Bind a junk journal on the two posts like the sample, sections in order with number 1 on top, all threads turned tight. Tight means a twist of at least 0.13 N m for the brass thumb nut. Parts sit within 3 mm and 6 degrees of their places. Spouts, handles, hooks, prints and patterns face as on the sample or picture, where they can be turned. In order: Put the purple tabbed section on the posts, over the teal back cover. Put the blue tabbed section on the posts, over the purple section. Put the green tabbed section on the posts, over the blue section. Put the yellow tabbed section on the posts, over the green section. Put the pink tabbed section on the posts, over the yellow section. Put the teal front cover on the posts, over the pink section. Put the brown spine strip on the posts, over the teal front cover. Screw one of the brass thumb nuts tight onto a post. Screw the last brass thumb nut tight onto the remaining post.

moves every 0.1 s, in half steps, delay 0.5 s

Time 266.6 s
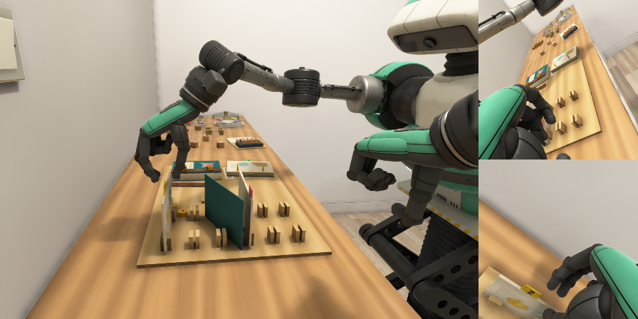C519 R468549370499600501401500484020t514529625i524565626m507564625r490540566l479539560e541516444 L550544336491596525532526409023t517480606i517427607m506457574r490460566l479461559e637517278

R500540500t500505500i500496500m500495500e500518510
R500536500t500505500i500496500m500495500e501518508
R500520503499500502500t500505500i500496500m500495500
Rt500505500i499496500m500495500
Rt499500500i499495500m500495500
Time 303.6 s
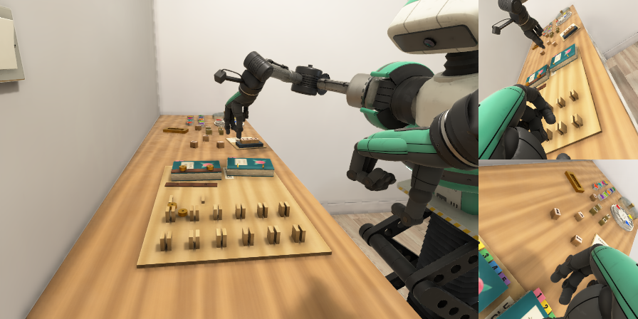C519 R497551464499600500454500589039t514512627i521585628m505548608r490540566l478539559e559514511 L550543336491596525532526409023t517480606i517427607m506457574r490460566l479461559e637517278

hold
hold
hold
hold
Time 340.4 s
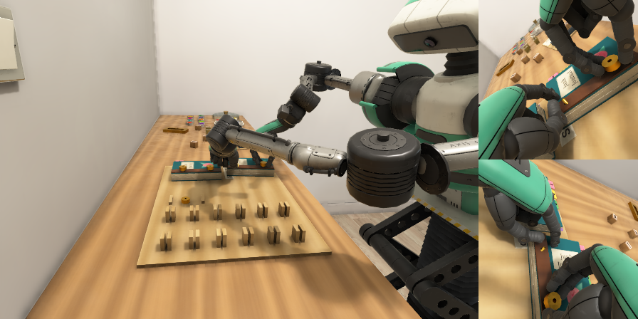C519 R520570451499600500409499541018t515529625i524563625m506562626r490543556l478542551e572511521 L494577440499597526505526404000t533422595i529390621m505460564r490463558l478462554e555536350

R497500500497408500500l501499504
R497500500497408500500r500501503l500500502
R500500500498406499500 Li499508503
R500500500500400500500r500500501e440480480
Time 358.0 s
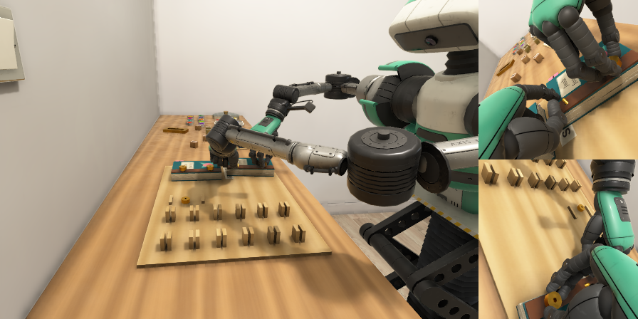C519 R520570451499600500423500436013t515532624i524560625m506560624r490541557l479541552e594519531 L494577440499596526505526404000t533422595i529390622m505460564r490463558l478462554e555536350

R498500503503606500500t503515496m500495498e395450430
R498500503504606498500e402452421
R498500503504608498500
R498500503504594498500
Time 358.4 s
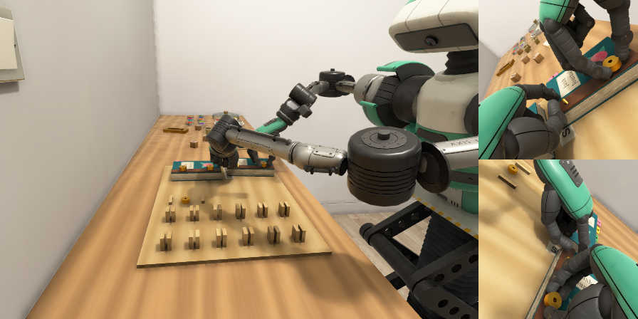C519 R520570451499600499400499502013t514532624i523560625m506560624r490542556l478542551e587517529 L494577440499596526505526404000t533422595i529390621m505460564r490463558l478462554e555536350

R499500502504554498500e465492461 Li500508503
hold
R498498503501504498500
hold
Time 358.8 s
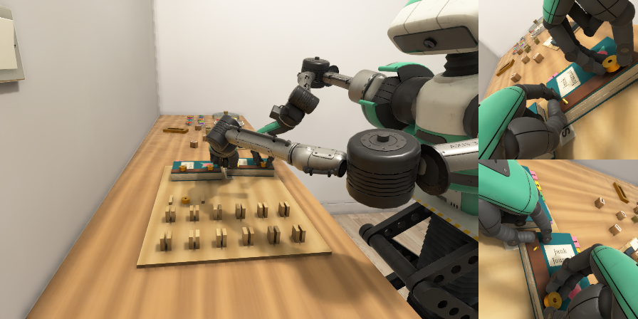C519 R520571451499600499424500564013t514532624i524559625m506560624r490543556l478542551e567507516 L494577440499596526505526404000t533422595i529390621m505460564r490463558l478462554e555536349

R499500502t502510497i499495499m500497499
Rt501502500i500499500m500499500
R499500502501486498500t500499500i500501500m500501500
R497500500501446498500t500499500i500501500m500501500
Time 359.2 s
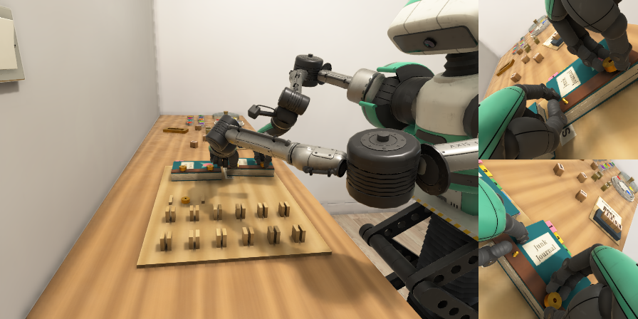C519 R520571451498600500458500591013t514532624i524559625m506560624r490543556l478542551e558505507 L494577440499596526505526404000t533422595i529390621m505460564r490463558l478462554e555536349

R498500499500412500500t500499500i500502500m500502500e555506560 Li499509502
R502502501500398500500t500498500i500503500m500503500
R502500501500394500500t500498500m500503500
R500500500500394500500i500502500m500501500
R500500500500394500500i500503500m500501500r500498504l500499504 Li499509503
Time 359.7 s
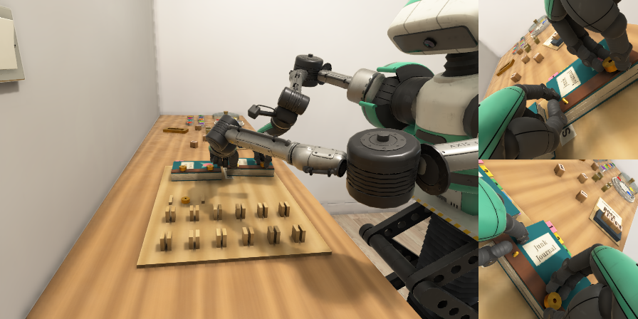C519 R520570451499600500458500591015t514530624i524560625m506560624r490543556l478542551e558505508 L494577440499596526505526404000t533422595i529390621m505460564r490463558l478462554e555536349

R500502500500398500500m500502501r500499503l500499503
R500500500497402500500r500498506l501498506
R500500500497406500500t501500500r500499504l500499503
R499500502497408500500i500501500l500500503
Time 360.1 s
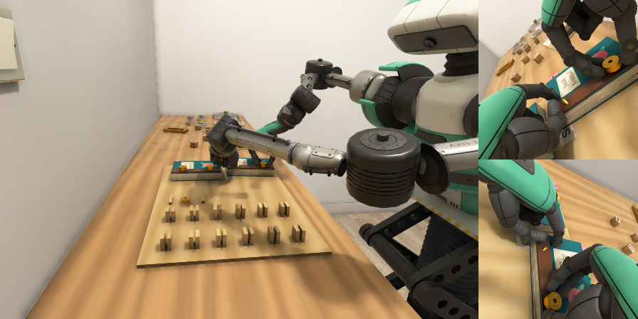C519 R520570451499600500407499538021t514528625i524563625m506564624r490543556l478542551e573510522 L494577441499597526505526404000t533422595i529391621m505460564r490463558l478462554e555536350

R499500502498408499500m500501500r500500502l500500502
R497500500498408499500r500500502
R498500499498406499500r500500502e455478486
R500500500498400499500r500500502l501500501
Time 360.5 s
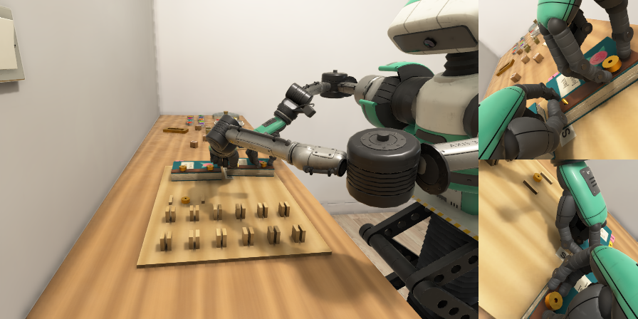C519 R520571451499600501407500463024t514527625i524566625m506566625r490541560l478540555e591519531 L494577440499597526505526404000t533422595i529390621m505460564r490463558l478462554e555536350

R499498502498394499500r500500502e426466469
R499500502498394499500 L500510497i499509503
R497498500499394502500
R498500499500394500500e419478441
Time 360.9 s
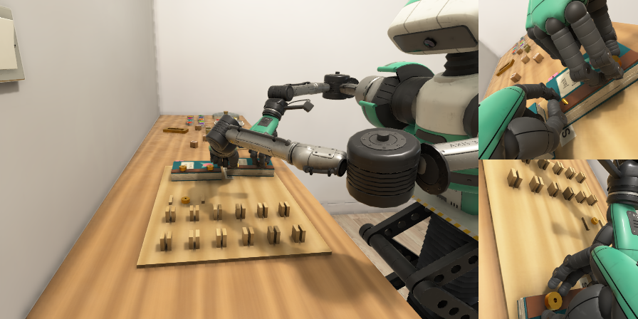C519 R520571451499600501451500413024t515527625i524567625m506567625r490540564l478540558e592519531 L494577440499597526505526404000t533422595i529390621m505460564r490463558l478462554e555536350

R500502500500394500500
R500500500502394501500
R500504500503394500500e440490437 Li499508503
R497500500503394500500 Li500508503
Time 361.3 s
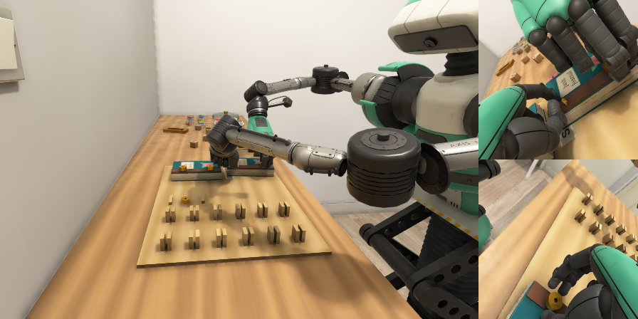C519 R520570452499600500525501403025t515527625i524567625m506567625r490540566l479540559e577513524 L494577440499596526505526404000t533422595i528391621m505460564r490463558l478462554e555536349

R499500502503414500500e465488453
R499498502502456501500
R500500503502486501500
hold
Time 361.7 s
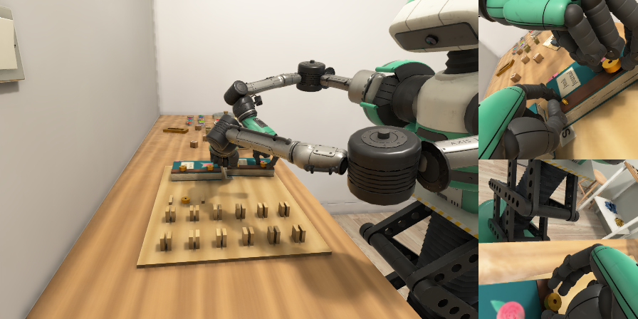C519 R521570452499600499581501442025t515527625i524567625m506567625r490540566l479540559e561510512 L494577440499597526505526404000t533422595i528391621m505460564r490463558l478462554e555535350

hold
Rt500506500i500496500m500495500 L500508497
L501506498
Ri500496500m500495500 L500506500
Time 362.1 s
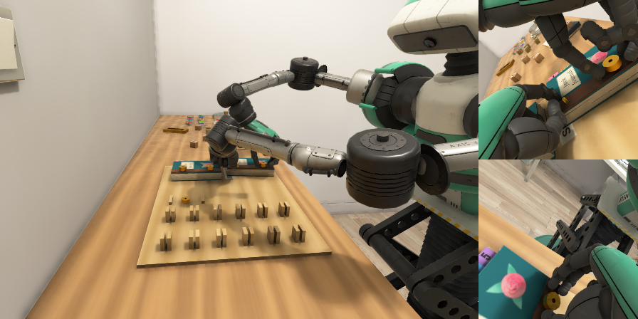C519 R520571451499600500600501506025t515527625i524567625m506567625r490540566l479540559e554508503 L494577440499596526505526404000t533422595i529390621m505460564r490463558l478462554e555536349

R500500500500508500500t500503499i500501500m501500500
R500500500500544500500t501508498i499499500m500499499r500500499l500500499
R500500500500584500500t501514496i499496499m500496498r500500497l500500497
R502500501500602500500t502518494i499493498m500494497e548506556 Li499507502
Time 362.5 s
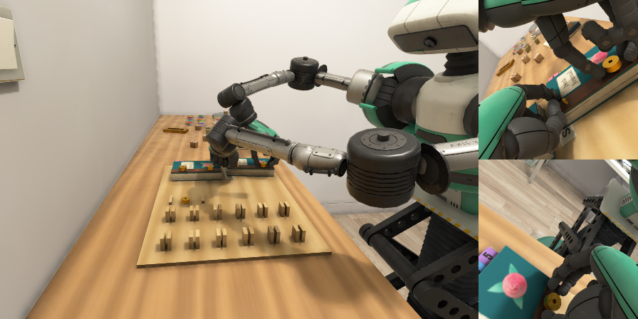C519 R520571452499600500600501508022t515528625i524566625m506566625r490540566l479540559e554508502 L494577440499596526505526404000t533422595i529390622m505460564r490463558l478462554e555536349

R502500501498606499500r500500497l501500498
R502498501497606500500t503517494i499494498m500493497r500500497l501501498
R502500501499608502500m499493498r500500497l501501498
R501498498500608500500r500500497l500500498e584514561 Li499506502
